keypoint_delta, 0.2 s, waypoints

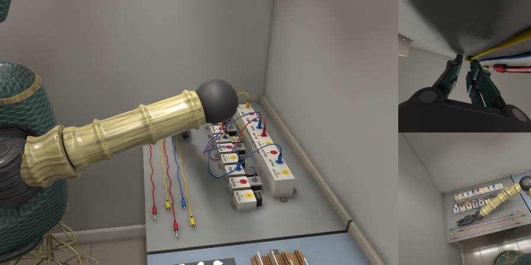R -93 776 1457, -13 40 91, -99 -1 -14, 20. Base. Camera 810, 0 51 86, 100 -1 0

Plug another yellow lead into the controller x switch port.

R496506494480500498519500503 B501500500
